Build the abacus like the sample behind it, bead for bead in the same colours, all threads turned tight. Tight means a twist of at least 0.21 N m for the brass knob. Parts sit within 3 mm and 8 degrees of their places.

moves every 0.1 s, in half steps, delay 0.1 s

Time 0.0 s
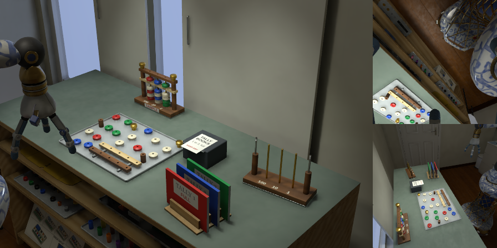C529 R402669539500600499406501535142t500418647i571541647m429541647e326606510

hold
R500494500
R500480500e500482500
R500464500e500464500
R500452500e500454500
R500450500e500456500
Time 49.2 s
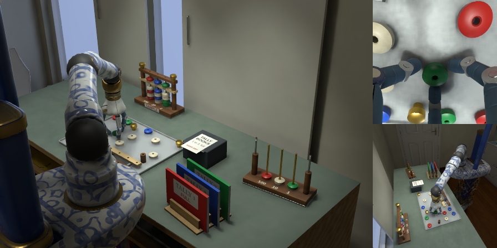C529 R425750693500600500460500591039t500472646i524514646m477513647e414651620

Rt500504500i496498500m504498500
Rt500504500i496498500m504497500
Rt500504500i496497500m504497500
Rt500502499i497498498m504498498
Rt500506497i492495495m509495495
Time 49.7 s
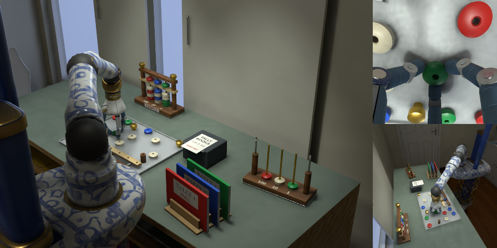C529 R425749693500600500460500591030t500477647i520512647m481511647e414651620

R500496500t500510496i487492493m514492493
R506478497t500510496
R517458489
R546446470m512494494
R577448451i486492494e513422480
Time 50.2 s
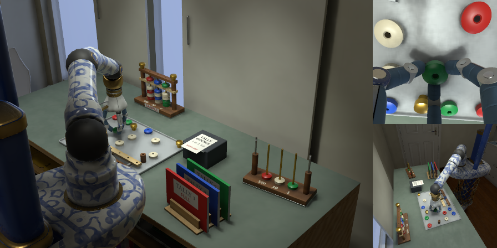C529 R427744691499600500459500591027t500478646i520511646m483508646e415647619

R600450438m511496495
R608452431
R612452429
R615454428
R615454428499500497500m511497495
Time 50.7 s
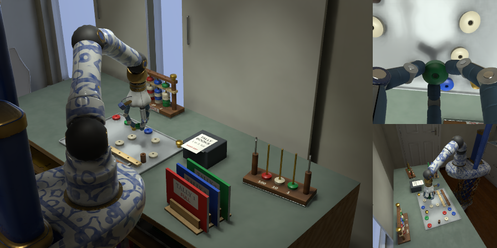C529 R456730673499600501459499591027t500478646i520511646m483508646e426623611

R615456428e546454470
R615456428e548462471
R616458429e552466471
R616458429i486491493m512498495e557470472
R615458428e557474472
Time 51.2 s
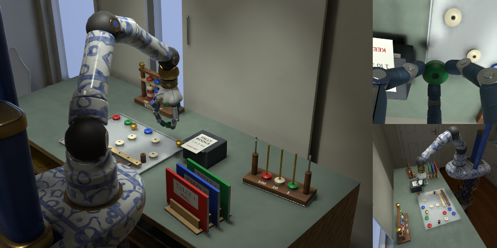C529 R486719654500600501460499591027t500478646i520511646m483509646e439612603

R613460427e557480472
R615462428e557488474
R617462427e559492475
R615464428e559498475
R615466428e562502475
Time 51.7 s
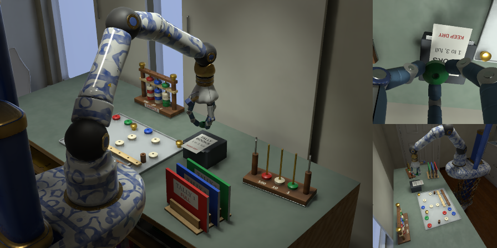C529 R515709635500600500460500591027t500478646i520511646m483509646e454609595

R616466429e565510476
R616468429e568514476
R617472427e571522475
R618480426e576530473
R618490426e582542472
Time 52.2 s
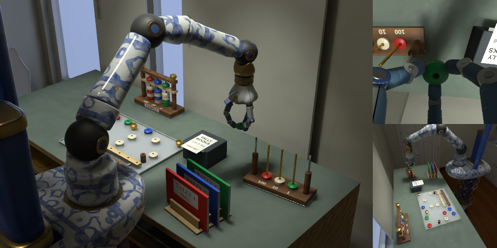C529 R542702617500600500460500591027t500478646i520511646m483509646e468612590

R618500426i486491493m511498496e586552467
R617506427e589564462
R611510431e588572457
R597514439
R571520457
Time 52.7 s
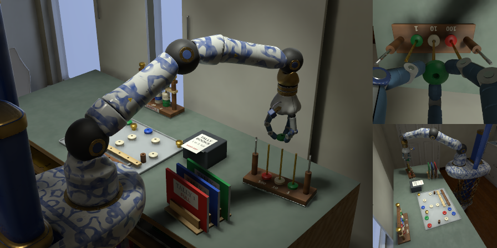C529 R574703597499600500460500591027t500478646i520511646m483510646e496631578

R544524474
R519516490t501507497i488493494m508499497
R506504497t501505498i490494495m506501498
hold
Ri487492494m506500498
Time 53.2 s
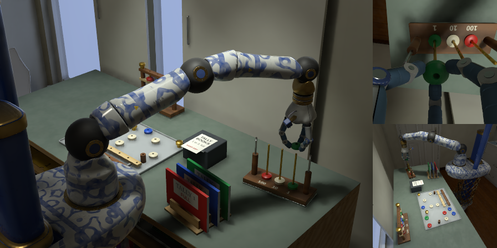C529 R580706593500600500460500591027t500478646i521511646m483511646e501638574

R499502502t501505498
R502512501
R502524501
R502528501
R502526501
